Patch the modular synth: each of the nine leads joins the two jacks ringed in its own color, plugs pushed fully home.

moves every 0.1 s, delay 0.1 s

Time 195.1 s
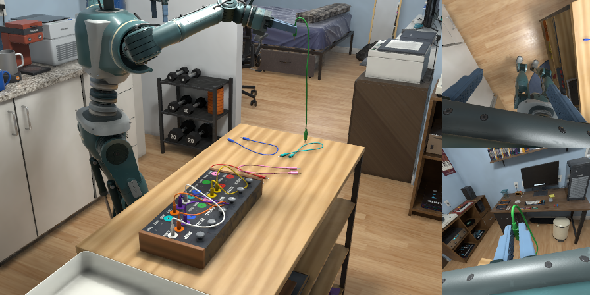C524 R559568622596524487487499401011e448573586 L434592798500600500550500413110e363547821

hold
hold
hold
hold
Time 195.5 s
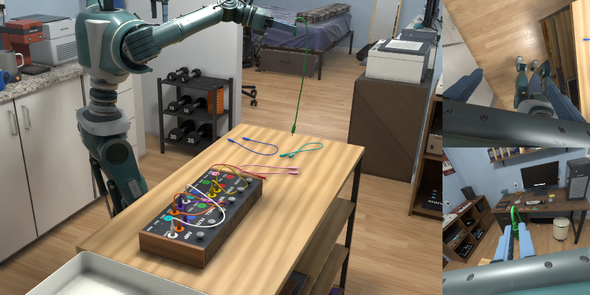C524 R559568622596524487487499401011e448573586 L434592798500600500550500413110e363547821

hold
hold
hold
hold
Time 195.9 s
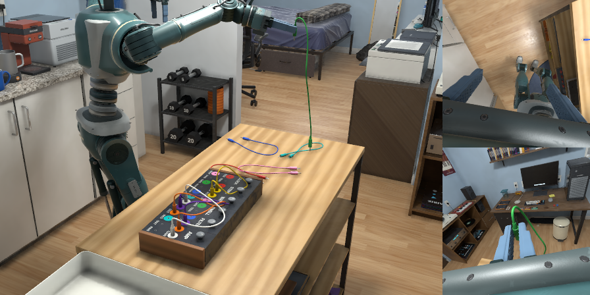C524 R559568622596524487487499401011e448573586 L434592798500600500550500413110e363547821

hold
hold
hold
hold
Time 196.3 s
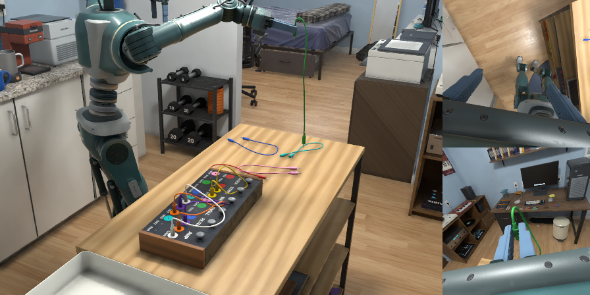C524 R559568622596524487487499401011e448573586 L434592798500600500550500413110e363547821

hold
hold
hold
hold
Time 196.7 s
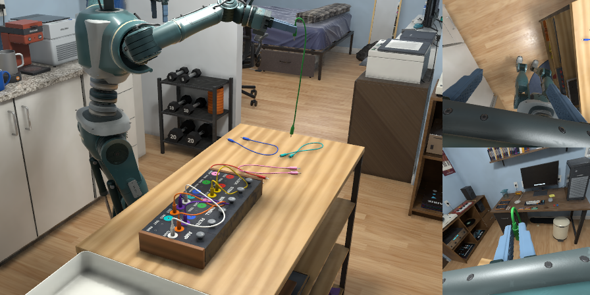C524 R559568622596524487487499401011e448573586 L434592798500600500550500413110e363547821

hold
hold
hold
hold
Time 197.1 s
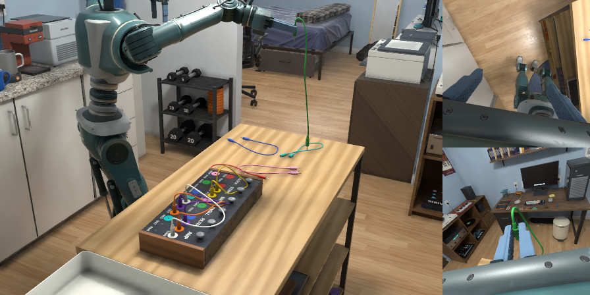C524 R559568622596524487487499401011e448573586 L434592798500600500550500413110e363547821

hold
hold
hold
hold
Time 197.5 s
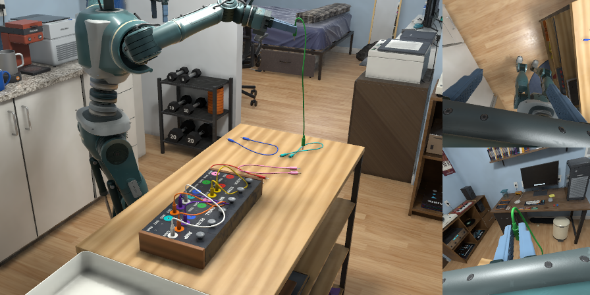C524 R559568622596524487487499401011e448573586 L434592798500600500550500413110e363547821

hold
hold
hold
hold
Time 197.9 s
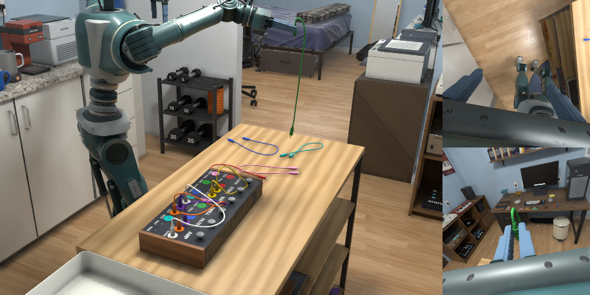C524 R559568622596524487487499401011e448573586 L434592798500600500550500413110e363547821

hold
hold
hold
hold
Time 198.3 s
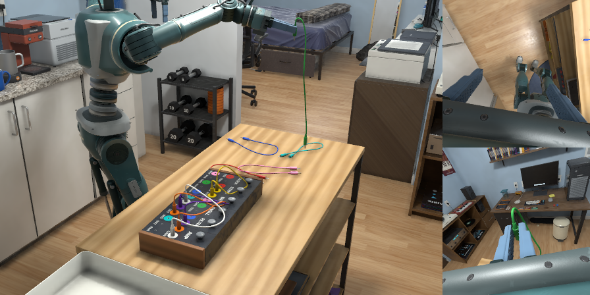C524 R559568622596524487487499401011e448573586 L434592798500600500550500413110e363547821

hold
hold
hold
hold
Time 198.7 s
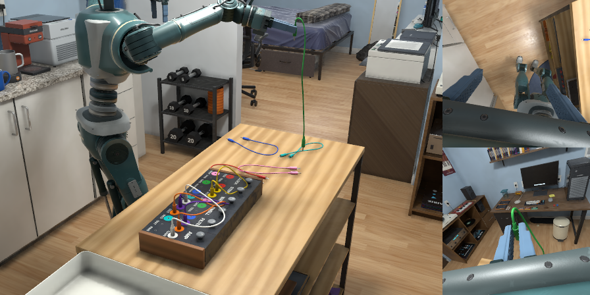C524 R559568622596524487487499401011e448573586 L434592798500600500550500413110e363547821

B499500500
B494499500
B486496501
B476493501
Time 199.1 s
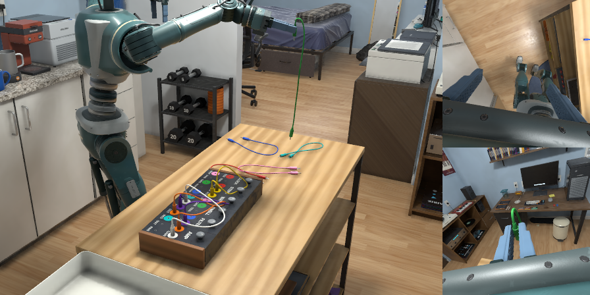C524 R558568622596525487487499401011e447573585 L434592798500600500550500413110e362547821

B466490501
B458488502
B450486502
B445485502
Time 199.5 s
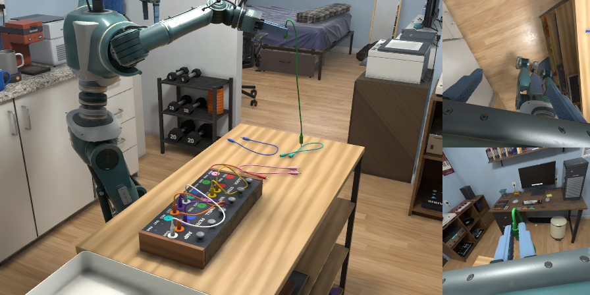C524 R549568613596525487487499401011e438573575 L424592788500600500550500414110e352547811

B440484503
B436482503
B433482503
B432481503
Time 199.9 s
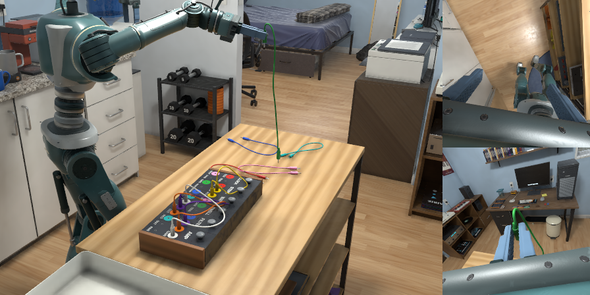C524 R531568596596524488488499401011e421573557 L404592770500600500551500414110e333547792

B432481503
B434481503
B437483503
B441484503
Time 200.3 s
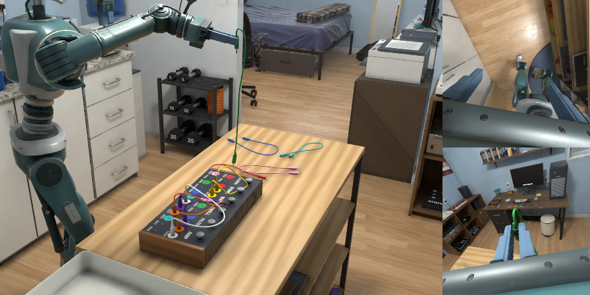C524 R511568575596524489489499401011e401573536 L383592749500600500552500415110e311547770

B447485502
B454487502
B460489501
B468491501
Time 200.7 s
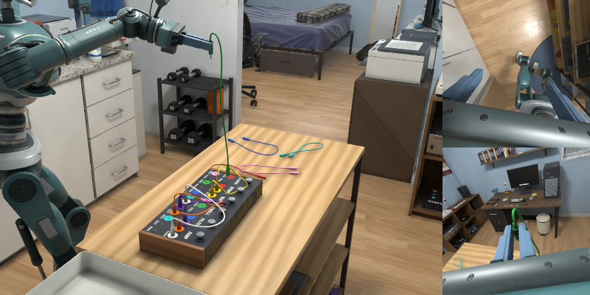C524 R495568559596524489489499401011e385573519 L365592731500600500552500415110e294547753

B477494501
B486496501
hold
hold
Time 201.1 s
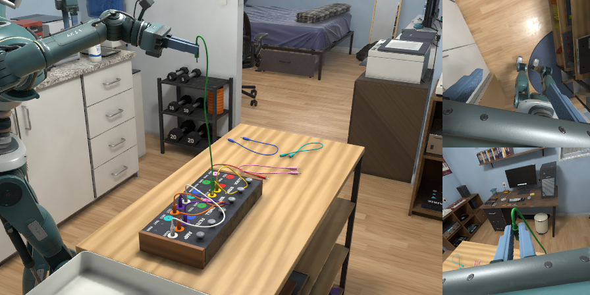C524 R487568551596524490490499401011e378573511 L357592723500600500553500415110e286547744

hold
hold
hold
hold
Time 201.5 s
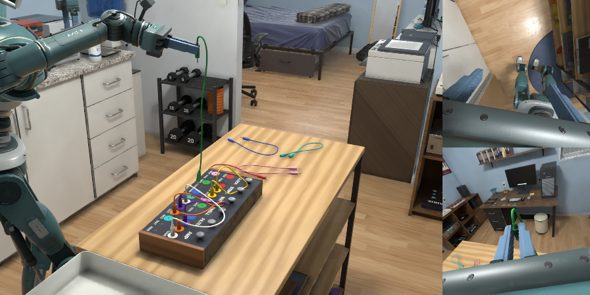C524 R488568552596525490490499401011e378573511 L358592724500600500553500415110e286547744

hold
hold
hold
hold
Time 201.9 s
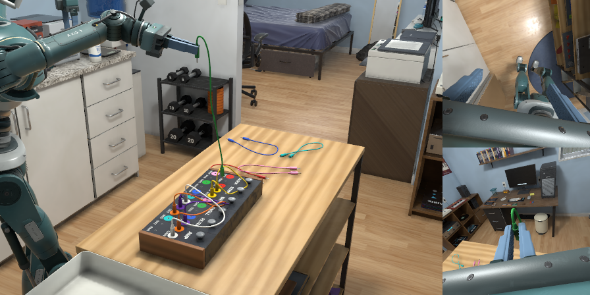C524 R488568552596524490490499401011e378573511 L358592724500600500553500415110e286547744

hold
hold
hold
hold
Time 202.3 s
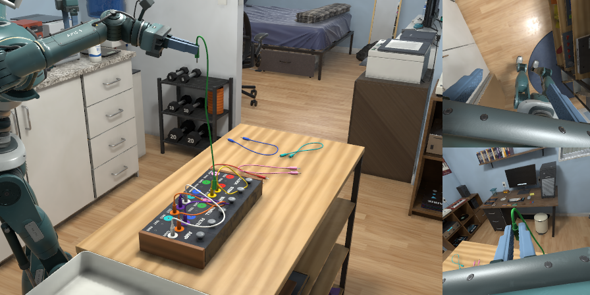C524 R488568552596524490490499401011e378573511 L358592724500600500553500415110e286547744

hold
hold
hold
hold
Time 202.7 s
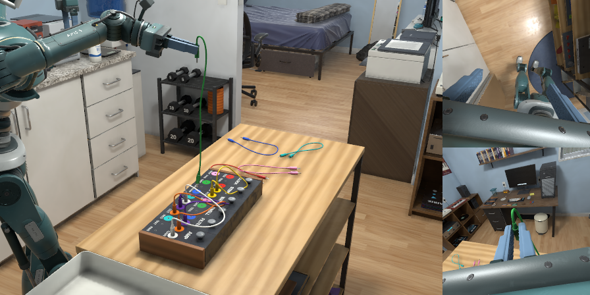C524 R488568552596524490490499401011e378573511 L358592724500600500553500415110e286547744

hold
R501500516
R502500533
R504501546500501501500
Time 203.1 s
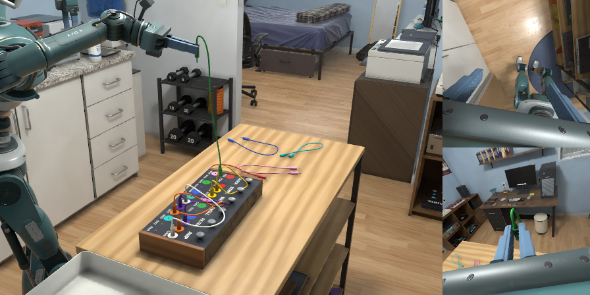C524 R488568554596524490490499401011e380574512 L357592723500600500553500415110e286547744

R504500550
R503500545
R503501539500501500500e560551540
R502500537
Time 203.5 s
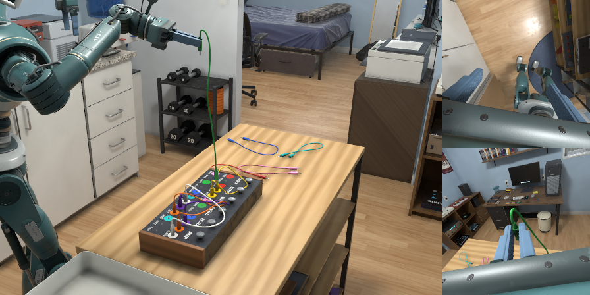C524 R489568573596526489489499401011e405589521 L358592724500600500553500415110e286547744

R502499545500501500500
R503500554
R504500559500501501500
R504500559
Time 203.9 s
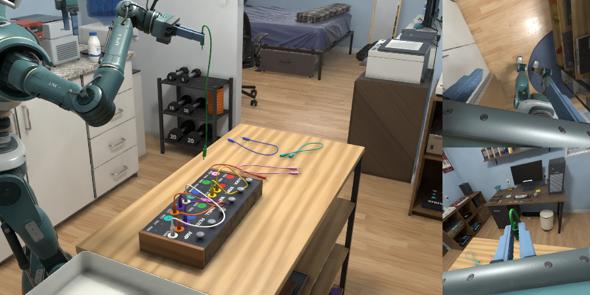C524 R490569592596526487487499401011e425602543 L357592723500600500553500415110e286547744

R503499559e523497556
R503499559501500500500e517495553
R503500558501500501500e513491555
R503501558500501501500
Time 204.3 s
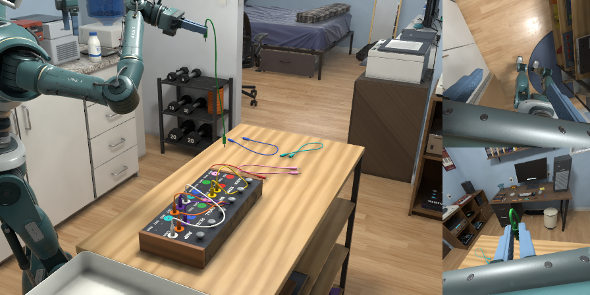C524 R492568617595527486486500401011e435602568 L358592724500600500553500415110e286547744

R504500559
R504499559500500500500
R503500558501500501500
R503501558
